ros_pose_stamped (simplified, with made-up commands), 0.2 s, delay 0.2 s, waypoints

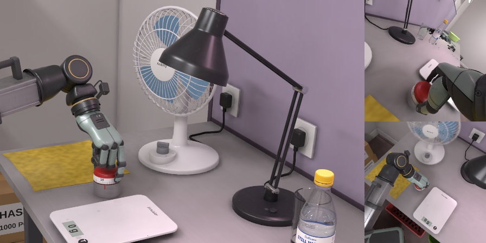R 453 412 52, 0 1 -100, 86 -51 0, 36, tips 14 11 124, 15 81 125, 6 45 63, -10 43 55. Camera 909 -754 625, -23 91 -34, 96 26 6
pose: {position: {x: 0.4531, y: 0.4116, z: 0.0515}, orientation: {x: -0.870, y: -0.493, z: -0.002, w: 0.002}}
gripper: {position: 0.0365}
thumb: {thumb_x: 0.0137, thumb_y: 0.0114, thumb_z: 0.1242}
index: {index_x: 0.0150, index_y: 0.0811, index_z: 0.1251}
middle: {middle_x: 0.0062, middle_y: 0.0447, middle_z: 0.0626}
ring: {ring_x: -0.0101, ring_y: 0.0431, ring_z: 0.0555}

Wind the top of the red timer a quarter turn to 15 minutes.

pose: {position: {x: 0.4528, y: 0.4115, z: 0.0464}, orientation: {x: -0.929, y: -0.371, z: 0.001, w: -0.002}}
gripper: {position: 0.0213}
thumb: {thumb_x: 0.0172, thumb_y: 0.0441, thumb_z: 0.1174}
index: {index_x: 0.0184, index_y: 0.0486, index_z: 0.1173}
ring: {ring_x: -0.0100, ring_y: 0.0418, ring_z: 0.0567}
